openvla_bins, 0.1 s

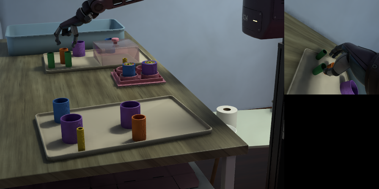R -293 -198 1660, -17 92 36, -98 -21 7, 44, tips 13 11 104, 20 68 105, 5 68 105, -8 34 55, -18 33 50. Base. Camera 475, -2 -94 -34

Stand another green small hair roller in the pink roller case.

130 134 130 128 128 128 117 128 132 128 128 124 128 128 124 128 128 128 128 128 128 128 128 128 128
